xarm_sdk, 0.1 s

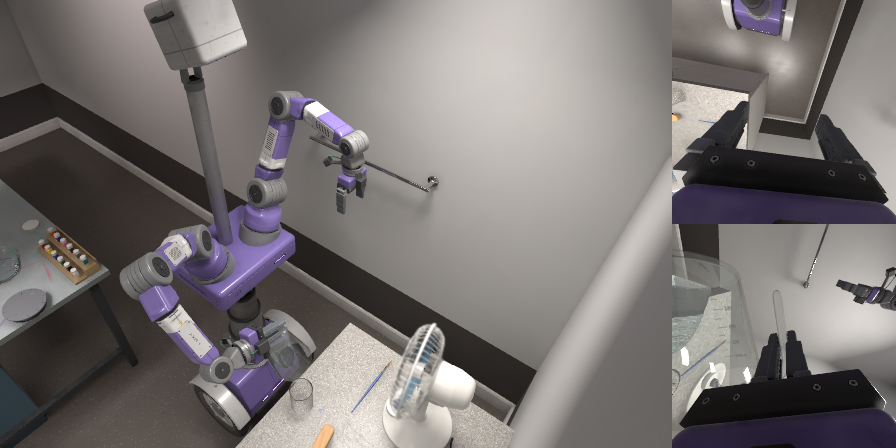R 425 -184 248, 9 98 -17, -44 19 88, 12. L 348 252 400, 0 0 -100, 0 100 0, 94. Camera 1015 -709 1378, -44 59 -68, 79 62 2
right.set_servo_cartesian([425.5, -183.7, 247.7, 100.8, 26.8, 179.8])
right.set_gripper_position(109)
left.set_servo_cartesian([348.4, 251.6, 400.1, -180.0, 0.0, 180.0])
left.set_gripper_position(850)

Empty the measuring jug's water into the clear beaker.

right.set_servo_cartesian([432.0, -186.6, 252.9, 99.5, 24.4, 178.9])
right.set_gripper_position(0)
left.set_servo_cartesian([348.3, 251.3, 400.3, -180.0, 0.0, 180.0])
